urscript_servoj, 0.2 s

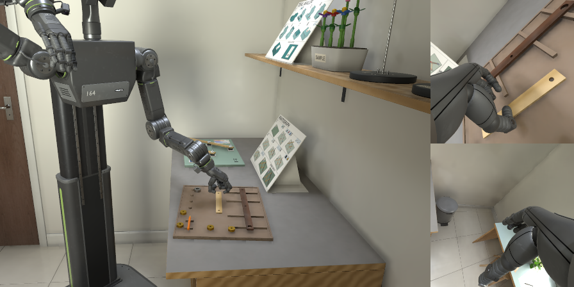R joints -2 122 23 116 -74 62 -140, 454 -307 581, 0 0 -100, 100 0 0, 81, tips 13 -10 103, 18 89 104, 3 90 105, -11 90 102, -24 88 86. L joints -2 12 -10 94 -19 -68 59, 456 279 48, 0 0 -100, -74 -67 0, 16, tips 14 -19 90, 14 -60 91, 6 -37 62, -8 -34 55, -18 -33 50. Torso joints 916. Base. Camera 1264 -676 657, -63 72 -30, 74 67 3
servoj([-0.0272, 2.1360, 0.4078, 2.0293, -1.2989, 1.0886, -2.4511]) # right
rq_move(0) # right
set_thumb([0.013, -0.010, 0.103]) # right
set_index([0.018, 0.089, 0.104]) # right
set_middle([0.003, 0.090, 0.105]) # right
set_ring([-0.011, 0.090, 0.102]) # right
set_little([-0.024, 0.088, 0.086]) # right
servoj([-0.0422, 0.2151, -0.1701, 1.6461, -0.3381, -1.1895, 1.0218]) # left
rq_move(203) # left
set_thumb([0.014, -0.019, 0.090]) # left
set_index([0.014, -0.060, 0.091]) # left
set_middle([0.006, -0.037, 0.062]) # left
set_ring([-0.008, -0.034, 0.055]) # left
set_little([-0.018, -0.033, 0.050]) # left
set_torso([0.916])
set_base([0.000, 0.000, 0.0000])

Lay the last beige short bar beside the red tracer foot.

servoj([-0.0273, 2.1352, 0.4071, 2.0294, -1.2991, 1.0885, -2.4514]) # right
servoj([-0.0392, 0.2198, -0.1783, 1.6305, -0.3340, -1.1732, 1.0341]) # left
rq_move(204) # left
set_thumb([0.014, -0.019, 0.091]) # left
set_index([0.015, -0.059, 0.091]) # left
set_middle([0.006, -0.037, 0.063]) # left
set_little([-0.017, -0.032, 0.050]) # left
set_base([0.000, 0.000, -0.0002])
